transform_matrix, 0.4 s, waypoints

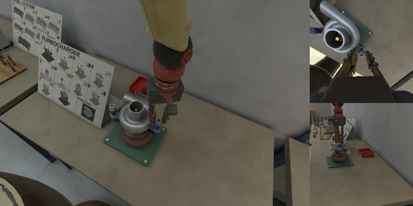R 415 -346 213, 1 0 -100, 24 -97 0, 28. Base. Camera 115 -308 672, 63 -4 -78, 5 -99 9
matrix: 0.972 0.236 0.008 0.415 0.236 -0.972 -0.002 -0.346 0.008 0.004 -1.000 0.213; gripper: 0.028
base: 0.000 0.000 0.000

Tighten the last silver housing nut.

matrix: 0.806 0.592 0.005 0.415 0.592 -0.806 -0.002 -0.346 0.003 0.004 -1.000 0.212; gripper: 0.009
